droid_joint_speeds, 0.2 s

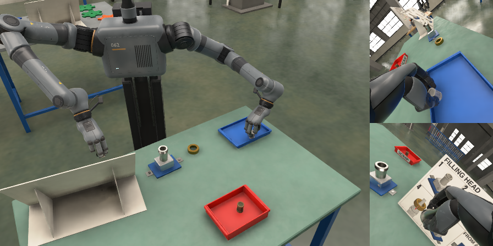R joints 111 73 -125 116 -106 24 -134, 502 -126 163, 0 0 -100, 87 50 0, 23, tips 17 25 123, 25 65 124, 6 64 124, -14 43 57. L joints -34 48 32 105 92 -78 -71, 306 528 42, 0 1 -100, -64 77 1, 20, tips 17 -26 124, 25 -61 125, 6 -63 125, -13 -40 67. Torso joints 702. Base. Camera 1374 169 960, -78 3 -62, 6 100 -3

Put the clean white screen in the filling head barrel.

[0.00, 0.00, 0.00, 0.00, 0.00, 0.00, 0.00, 0.91, 0.000, 0.000, 0.000, 0.000, 0.000, 0.000, 0.000, 0.000, 0.000, 0.000, 0.000, 0.000, -0.01, 0.01, 0.03, 0.03, 0.01, -0.01, 0.02, 0.97, 0.004, -0.049, -0.010, -0.005, 0.020, -0.006, 0.000, 0.022, -0.009, 0.001, 0.003, -0.011, 0.000, 0.000, 0.000, 0.00]
